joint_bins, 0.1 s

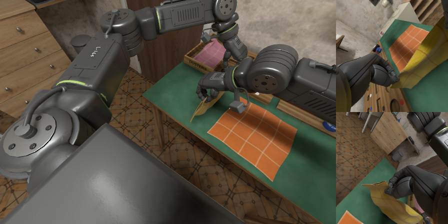R joints 89 22 -84 113 80 -58 8, 406 96 935, 10 2 -99, 10 99 3, 0, tips 16 31 105, 18 42 101, 4 38 98, -10 50 102, -24 52 92. L joints 91 32 -86 73 117 -68 -61, 586 82 936, 12 -1 -99, 9 100 0, 0, tips 16 -30 105, 16 -39 99, 4 -38 98, -11 -50 102, -23 -53 92. Torso joints 623. Base. Head 34 57. Camera 112 40 1280, 44 31 -84, 57 -82 0

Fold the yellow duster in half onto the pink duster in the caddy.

126 124 126 125 125 129 129 0 128 128 128 128 128 128 128 128 128 128 128 128 128 128 128 126 129 128 126 128 126 125 0 128 128 128 128 128 128 128 128 128 128 128 128 128 128 128 128 128 128 128 128 128
